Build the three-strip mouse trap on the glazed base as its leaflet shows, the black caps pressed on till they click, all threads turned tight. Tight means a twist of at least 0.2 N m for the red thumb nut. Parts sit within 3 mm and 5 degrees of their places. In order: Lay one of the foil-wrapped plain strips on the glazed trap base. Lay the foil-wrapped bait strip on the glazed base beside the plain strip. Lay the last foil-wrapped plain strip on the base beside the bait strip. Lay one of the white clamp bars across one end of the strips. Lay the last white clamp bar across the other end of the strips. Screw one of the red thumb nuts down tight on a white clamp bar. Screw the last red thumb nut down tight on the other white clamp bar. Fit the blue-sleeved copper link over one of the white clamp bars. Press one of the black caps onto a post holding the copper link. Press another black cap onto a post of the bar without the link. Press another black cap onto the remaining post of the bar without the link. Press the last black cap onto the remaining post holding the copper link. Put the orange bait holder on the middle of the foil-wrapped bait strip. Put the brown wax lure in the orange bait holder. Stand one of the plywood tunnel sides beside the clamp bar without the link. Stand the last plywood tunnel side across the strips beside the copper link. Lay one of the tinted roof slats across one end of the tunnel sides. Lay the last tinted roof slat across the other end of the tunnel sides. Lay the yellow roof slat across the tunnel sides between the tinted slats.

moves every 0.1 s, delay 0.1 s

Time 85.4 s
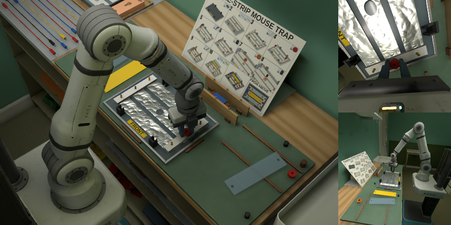C551 R513782456499600500595501530024e466650427

R500500499499557500500
R500500499500557500500
R500500499500557500500
R500500500500557500500
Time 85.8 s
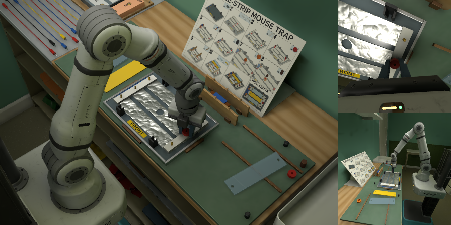C551 R513782456500600500587500451024e466650427

R500500500500557500500
R500500500500557500500
R500500500500557500500
R500500500500557500500
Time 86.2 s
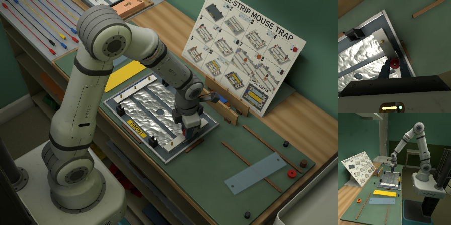C551 R513782456500600500523500403024e466650427

R500500500500557500500
R500500500500557500500
R500500500500557500500
R500500500500557500500
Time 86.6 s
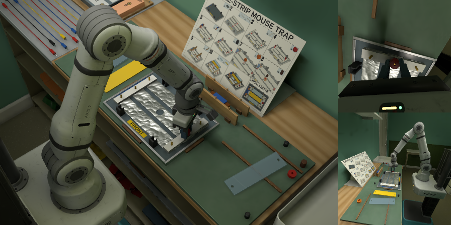C551 R513782456500600499444499417024e466650427

R500500500500557500500
R500500500500557500500
R500500500500557500500
R500500500500557500500
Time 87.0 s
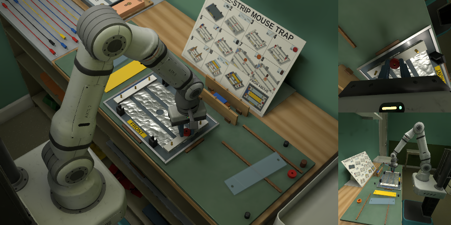C551 R513782456500600499401499484024e466650427

R500500500500557500500
R500500500500553500500
R500500500500534500500
R500500500500513500500
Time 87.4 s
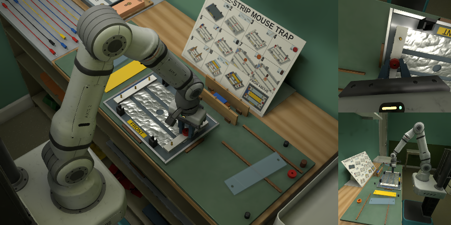C551 R513782456499600499420500560024e466650427

hold
hold
R500500500500500500510
R500500500500500500508
hold
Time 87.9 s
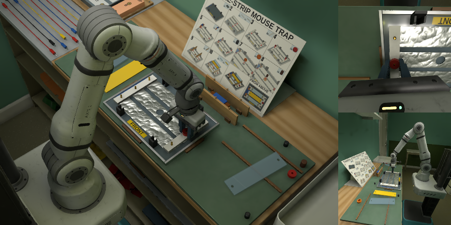C551 R513782456499600500427500569024e466650427

hold
R500500500500496500500
R500500500500477500500
R500500500500457500500
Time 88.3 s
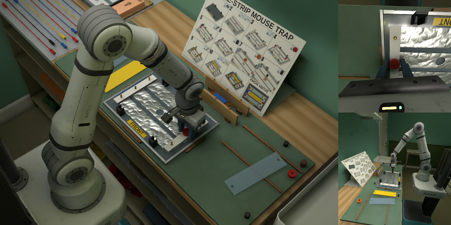C551 R513782456499600500424500565032e466650427

R500500500500446500500
R500500500500443500500
R500500500500443500500
R500499500500443500500
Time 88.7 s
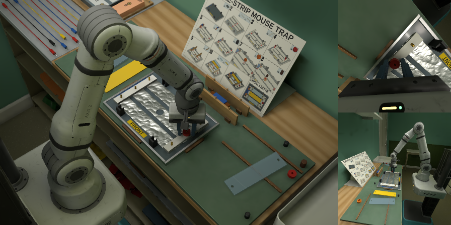C551 R513782456499600499400499493032e466650427

R500499500500443500500
R500500500500443501500
R500500500500443501500
R500500500500443500500
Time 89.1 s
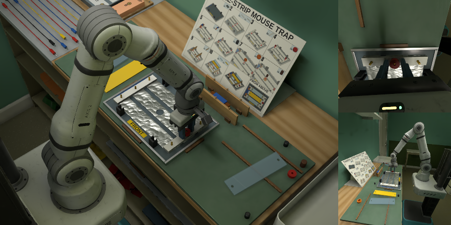C551 R513782456499600499437499422032e466650427

R499500499500443500500
R499500500500443500500
R500500500500443500500
R501500500500443500500
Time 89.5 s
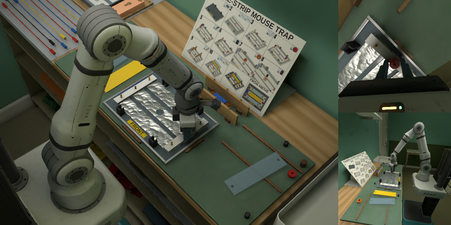C551 R513782456500600499514499401032e466650427

R500499500500443500500
R500499500500443501500
R500500500500443501500
R500500500500443500500
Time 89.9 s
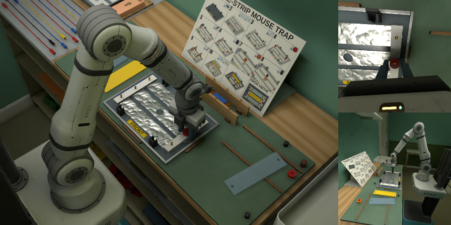C551 R513782456499600499582500443032e466650427

R500500500500443500500
R500500500500443500500
R500500500500443500500
R500500500500443500500
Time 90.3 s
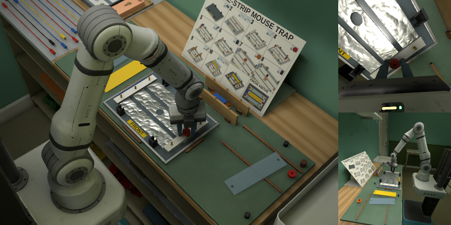C551 R513782456499600499598501522032e466650427

R499499500500443500500
R500500500500443500500
R500500500501443500500
R500500500501444500500
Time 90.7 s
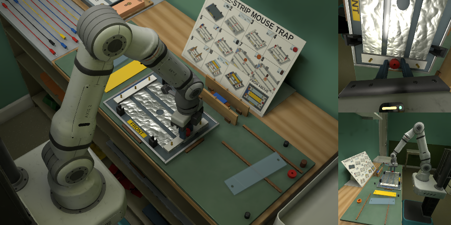C551 R513782456499600499550501586032e466650427

R500500499500444500500
R500500499500447500500
R500500500500465500500
hold
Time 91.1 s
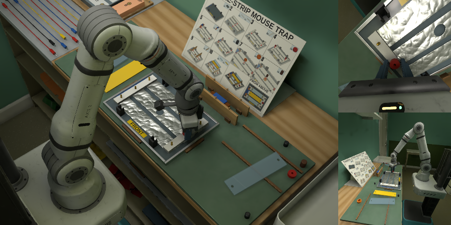C551 R513782456499600500477500597032e466650427

R500499500500498500500
R500499500500500500481
hold
R500500500
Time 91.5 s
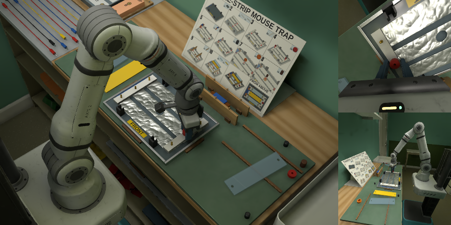C551 R513782456499600500471500596031e466650427

hold
R500500500500504500500
R500500500500522500500
R500500500500542500500
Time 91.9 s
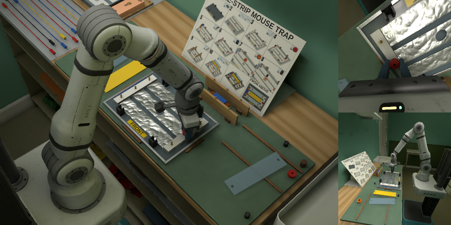C551 R513782456499600500477500597025e466650427

R500500500500552500500
R500500500500553500500
R500500500500554500500
R500500500500554500500
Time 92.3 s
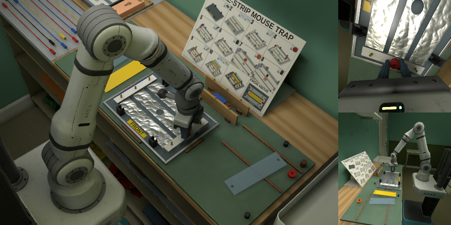C551 R513782456499600500547501588025e466650427

R500500500500554500500
R500500500500554500500
R500500500500554500500
R500500500500554500500
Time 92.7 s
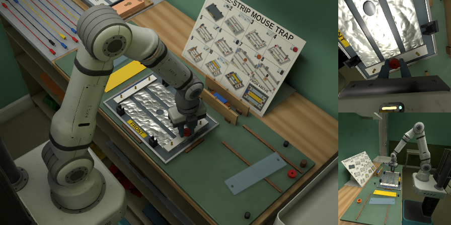C551 R513782456499600500596501529025e466650427

R500501500500554500500
R500501500500554500500
R500501500500554500500
R500501500500554500500
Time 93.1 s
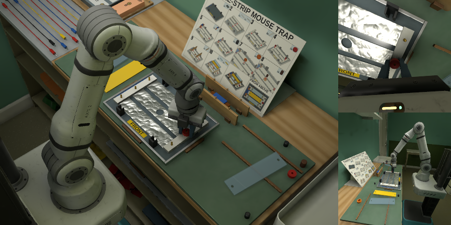C551 R513782456500600500588500453025e466650427

R500501500500554500500
R500501500500554500500
R500501500500554500500
R500501500500553500500
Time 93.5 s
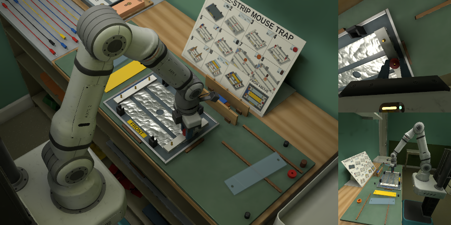C551 R513782456500600500530500405025e466650427

R500501500500553500500
R500501500500554500500
R500501500500554500500
R500501500500554500500
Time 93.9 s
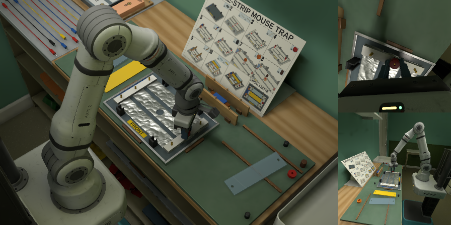C551 R513782456500600500455500411025e466650427

R500501500500554500500
R500501500500553500500
R500500500500543500500
R500500500500533500500
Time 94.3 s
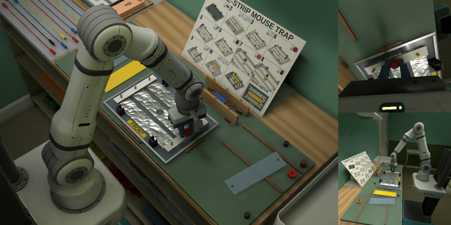C551 R513783456500600499406499466024e466650427

R500500500500528500500
R500500500500526500500
R500500500500517500500
hold
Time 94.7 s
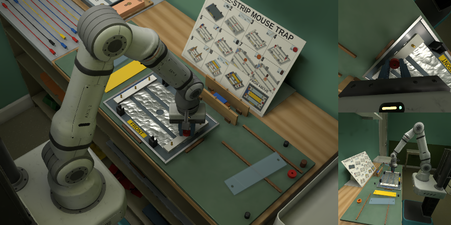C551 R513783456499600499400499503024e466650427

hold
R500500500500501500515
hold
hold
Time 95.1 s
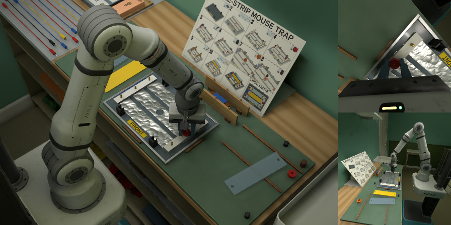C551 R513783456499600499400499505031e466650427

hold
hold
hold
R500492500
R502485499500498500500
